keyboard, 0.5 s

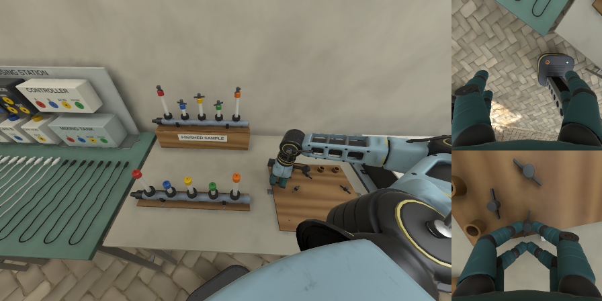R 210 556 346, 0 100 0, -26 0 -97, 8, tips 19 -11 130, 19 13 130, -19 6 128, -19 -6 128. L -463 321 -24, 0 100 0, 87 0 49, 112, tips 19 66 131, 19 -66 131, -19 -66 131, -19 66 131. Base. Head -29 47. Camera 1389, 0 73 68, 100 0 0

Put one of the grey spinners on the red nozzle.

R> a87 r80 w7 q6 x8
